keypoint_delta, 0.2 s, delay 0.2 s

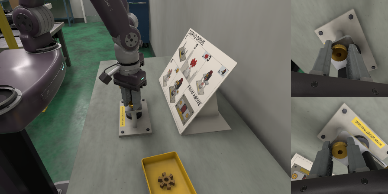R -60 367 517, -1 100 0, -84 0 55, 29. L -67 367 671, -1 100 0, 84 1 -54, 29. Base. Camera 489, -2 55 83, 100 4 0

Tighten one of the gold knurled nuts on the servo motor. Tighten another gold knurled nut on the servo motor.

R501500500515500496484499502 L500500501515501496484501501 B500500500
